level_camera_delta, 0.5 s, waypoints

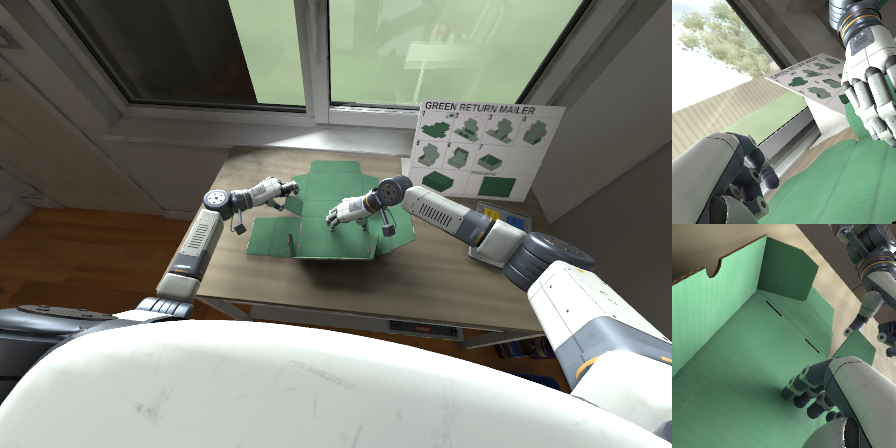R 36 621 392, -4 99 11, -100 -4 1, 90, tips 14 -10 123, 20 95 126, 4 96 125, -13 92 121, -27 89 109. L -143 586 483, 60 73 32, -65 68 -33, 28, tips 16 -17 107, 16 -76 107, 6 -43 74, -10 -40 66, -21 -39 59. Base. Head 10 57. Camera 1377, 0 84 55, 100 0 0

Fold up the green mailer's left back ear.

R500520499499500495485t501505501i501503500m500500500r500500500l499504498 L559500508505516541476t501483496i503514496m500500494r500500494l501500496 B500500500 E501499
